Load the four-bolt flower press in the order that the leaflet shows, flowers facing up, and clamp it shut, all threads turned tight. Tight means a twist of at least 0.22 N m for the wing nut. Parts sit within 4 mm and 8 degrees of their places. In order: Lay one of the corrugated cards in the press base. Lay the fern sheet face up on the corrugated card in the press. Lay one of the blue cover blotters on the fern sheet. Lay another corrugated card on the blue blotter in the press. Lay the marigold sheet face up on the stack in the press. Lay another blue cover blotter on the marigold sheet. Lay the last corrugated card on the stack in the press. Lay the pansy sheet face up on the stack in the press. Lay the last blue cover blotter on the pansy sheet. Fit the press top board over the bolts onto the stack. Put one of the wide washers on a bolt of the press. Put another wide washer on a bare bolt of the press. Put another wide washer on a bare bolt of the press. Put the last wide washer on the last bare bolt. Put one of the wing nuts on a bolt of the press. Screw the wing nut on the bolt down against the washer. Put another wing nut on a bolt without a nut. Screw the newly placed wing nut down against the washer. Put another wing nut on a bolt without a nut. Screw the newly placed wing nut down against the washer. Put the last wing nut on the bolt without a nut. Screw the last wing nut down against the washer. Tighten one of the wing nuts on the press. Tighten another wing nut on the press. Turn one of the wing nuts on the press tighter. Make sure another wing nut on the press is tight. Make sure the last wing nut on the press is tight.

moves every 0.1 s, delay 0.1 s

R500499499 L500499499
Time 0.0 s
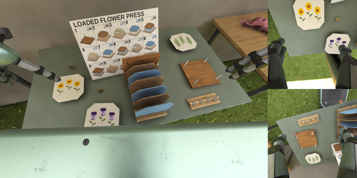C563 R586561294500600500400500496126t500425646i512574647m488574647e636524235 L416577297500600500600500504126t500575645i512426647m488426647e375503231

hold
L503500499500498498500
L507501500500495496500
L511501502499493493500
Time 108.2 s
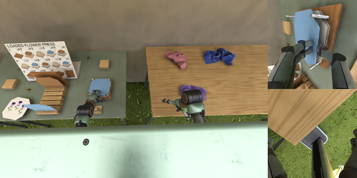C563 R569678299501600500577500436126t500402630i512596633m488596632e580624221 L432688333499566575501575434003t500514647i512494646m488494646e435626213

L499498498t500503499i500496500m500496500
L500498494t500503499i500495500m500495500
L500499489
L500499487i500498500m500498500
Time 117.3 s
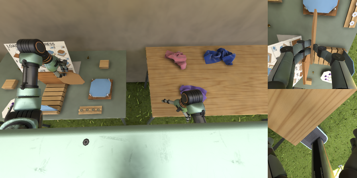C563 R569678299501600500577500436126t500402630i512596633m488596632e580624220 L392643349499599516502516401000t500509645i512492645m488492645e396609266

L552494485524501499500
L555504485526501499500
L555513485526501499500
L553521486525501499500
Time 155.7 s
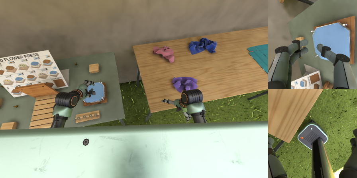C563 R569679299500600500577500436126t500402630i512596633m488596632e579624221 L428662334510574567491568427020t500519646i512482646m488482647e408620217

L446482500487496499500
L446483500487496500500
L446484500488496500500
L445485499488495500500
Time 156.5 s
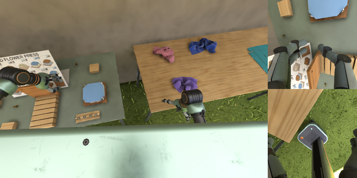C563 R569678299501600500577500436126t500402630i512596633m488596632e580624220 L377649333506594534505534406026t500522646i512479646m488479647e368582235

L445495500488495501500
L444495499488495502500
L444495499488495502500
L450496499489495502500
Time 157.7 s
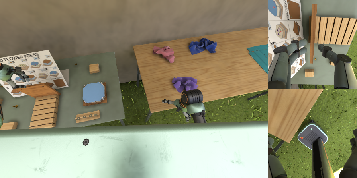C563 R569678299501600500577500436126t500402630i512596633m488596632e580624220 L331646332501600500519499402026t500522646i512479646m488479647e377587268

L502498500
hold
L502498499
hold
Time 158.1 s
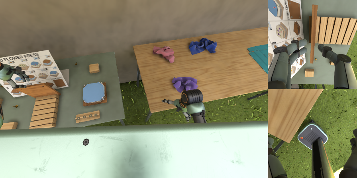C563 R569678299501600500577500436126t500402630i512596633m488596632e580624220 L331646332500600500519500402026t500522646i512479646m488479647e378587268

hold
L502512498
L502526498
L502529499
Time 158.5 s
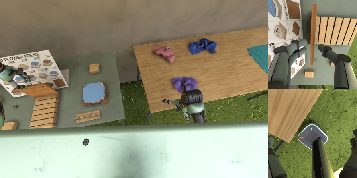C563 R569678299501600500577500436126t500402630i512596633m488596632e580624220 L331648332500600500519500402026t500522646i512479646m488479647e378588268

L501522499
L501512499
L501503499501500501500
hold
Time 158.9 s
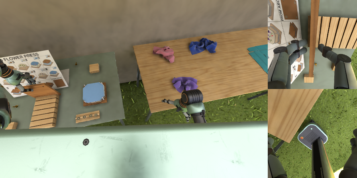C563 R569678299501600500577500436126t500402630i512596633m488596632e580624220 L331659332500600500519500402026t500522646i512479646m488479647e381590270

hold
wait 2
Lt500495500i500504500m500505500
hold
Lt500495500i500504500m500505500
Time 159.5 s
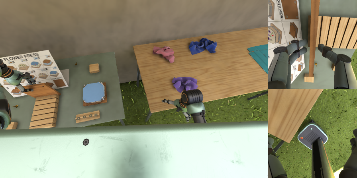C563 R569678299501600500577500436126t500402630i512596633m488596632e580624220 L331659332500600500519500402024t500522646i512480646m488480647e380590270

Lt500495500i500504500m500505500
Lt500495500i500504500m500505500
Lt500495500i500504500m500505500
Lt500495500i500504500m500505500
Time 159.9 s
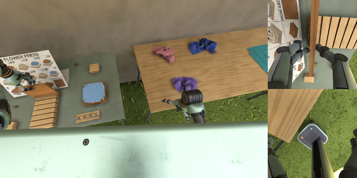C563 R569678299501600500577500436126t500402630i512596633m488596632e580624220 L331659332500600500519500402012t500515646i512485646m488486647e380590270

Lt500500499i500504501m500501500
Lt500498499i500501500m500502499
Lt500488495i500507497m500509496
Lt500478490i500514493m500517493
Lt500472484i500520490m500522489
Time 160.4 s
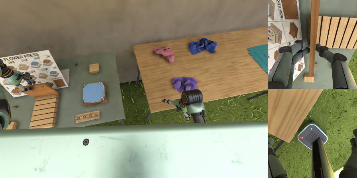C563 R569678299501600500577500436126t500402630i512596633m488596632e580624220 L331659332500600500519500402008t500513646i512488647m488488647e380590270

hold
Lt500474485
hold
Li500520490
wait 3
L501497498
hold
hold
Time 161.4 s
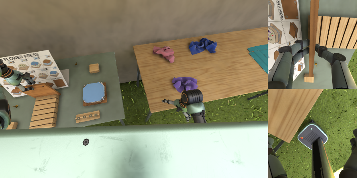C563 R569678299501600500577500436126t500402630i512596633m488596632e580624220 L331659332500600500519500402006t500511645i512488646m488489647e380591269

hold
L503479499
L507463500
L524465503
L543478506
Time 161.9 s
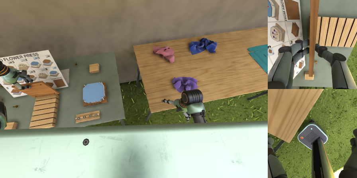C563 R569678299501600500577499436126t500402630i512596633m488596632e581624220 L332651332499600500519500402006t500511645i512488646m488488647e378590266

L554486509
L558490510
L559492510
L556489508503500500500
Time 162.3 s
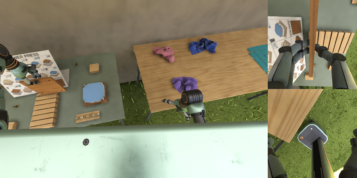C563 R569678299501600500577500436126t500402630i512596633m488596632e580624220 L353645336499600500519500402006t500511645i512488646m488489647e380595261

L547482503510500502500
L539475497517500503500
L536479492521500503500
L538493489523500503500
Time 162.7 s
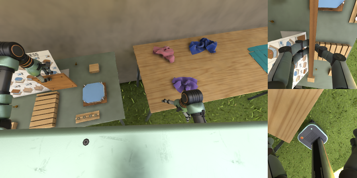C563 R569679298501600500577499436126t500402630i512596633m488596632e580624219 L373638338496599514519514403006t500511645i512488646m488489647e378597252

L540505489524501504500
L543512490524501503500
L544516491523501503500
L543517491522501503500
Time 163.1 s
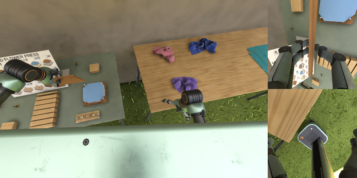C563 R569678299501600500577500436126t500402630i512596633m488596632e580624221 L390639335490588546517547414006t500511645i512488646m488488647e370586234

L537515491520501503500
L532514491518501503500t500476486i500521489m500522489
L530513492518500503500
L529513493517500504500
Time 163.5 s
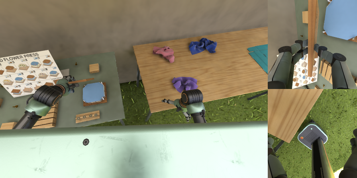C563 R569678299501600500577500436126t500402630i512596633m488596632e580624220 L407647332487570570513572431005t500511645i512488646m488488647e388606216

L531515492517500504500
L531515492518500504500
L528513493516500503500t500477488i500522489m500523489
L516506495
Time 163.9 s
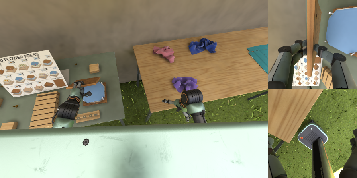C563 R569678299501600500577500436126t500402630i512596633m488596632e580624220 L419653330483549585509587452005t500510644i512488646m488488647e422619201

L504500498503500500500
L499499500m500524487
hold
hold
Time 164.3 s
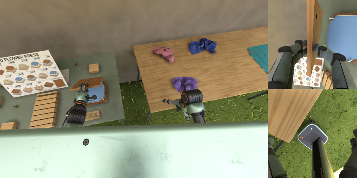C563 R569678299501600500577500436126t500402630i512596633m488596632e580624221 L423654329483543589508591458005t500510644i512487647m488488647e431619198

hold
L500511502503500501500
L500523504506500501500
L500523502
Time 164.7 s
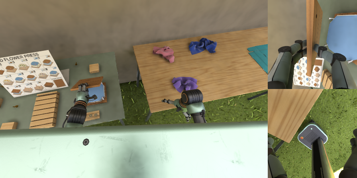C563 R569679299501600500577500436126t500402630i512596633m488596632e580624221 L423656330482541589507591459005t500510644i512487647m488488647e431620199

L501517500t500478489i500523488
L501511497
L501507494
L501504495
